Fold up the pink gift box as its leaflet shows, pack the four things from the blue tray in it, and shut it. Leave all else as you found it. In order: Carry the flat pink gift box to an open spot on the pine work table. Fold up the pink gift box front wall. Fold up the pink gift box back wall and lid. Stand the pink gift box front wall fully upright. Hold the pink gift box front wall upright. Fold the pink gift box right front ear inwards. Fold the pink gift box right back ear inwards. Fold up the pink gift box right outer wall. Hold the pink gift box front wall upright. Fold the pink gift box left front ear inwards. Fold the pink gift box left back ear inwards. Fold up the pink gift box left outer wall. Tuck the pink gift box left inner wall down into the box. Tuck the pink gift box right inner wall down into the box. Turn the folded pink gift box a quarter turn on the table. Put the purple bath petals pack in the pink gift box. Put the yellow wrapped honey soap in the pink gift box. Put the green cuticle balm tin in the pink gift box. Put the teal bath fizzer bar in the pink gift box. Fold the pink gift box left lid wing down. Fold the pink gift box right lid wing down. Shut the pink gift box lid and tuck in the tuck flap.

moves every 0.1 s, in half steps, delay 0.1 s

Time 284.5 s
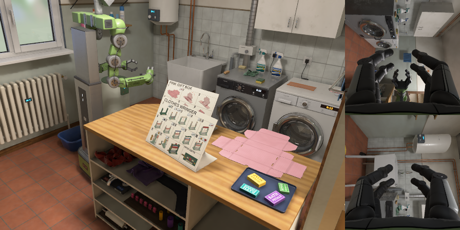C525 R454691887504500600500400500039t518472647i518527647m482527647r482472647e381687791 L412691932600500504500400500040t518528646i518472647m482472647r482527647e324677857

B511502489
B517503483
B523505477
B529506471
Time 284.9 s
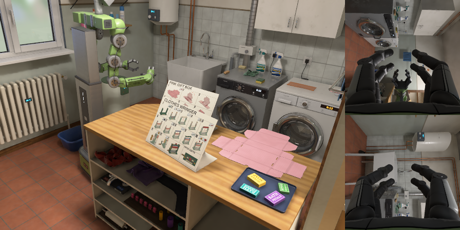C525 R458690886508500600499400500039t518472647i518527647m482527647r482472647e384687795 L418690932600500501500400500040t518528646i518472647m482472647r482527647e329677864

B534507467
B538507462
B542507457
B546508452
